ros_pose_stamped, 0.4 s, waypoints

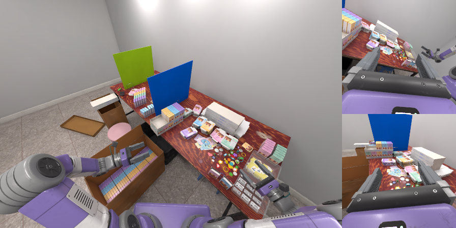R 308 -425 244, 92 39 -7, 40 -88 24, 94. L 367 160 305, 48 -87 -7, -79 -47 38, 94. Camera 52 2 895, 72 2 -70, 3 -100 0
right_pose: {position: {x: 0.3078, y: -0.4254, z: 0.2438}, orientation: {x: -0.693, y: -0.234, z: -0.680, w: 0.055}}
right_gripper: {position: 0.0940}
left_pose: {position: {x: 0.3675, y: 0.1597, z: 0.3055}, orientation: {x: 0.691, y: -0.241, z: 0.508, w: 0.456}}
left_gripper: {position: 0.0940}

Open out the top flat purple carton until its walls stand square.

right_pose: {position: {x: 0.3411, y: -0.4419, z: 0.2431}, orientation: {x: -0.693, y: -0.234, z: -0.680, w: 0.055}}
left_pose: {position: {x: 0.4008, y: 0.1587, z: 0.3025}, orientation: {x: 0.708, y: -0.268, z: 0.492, w: 0.429}}
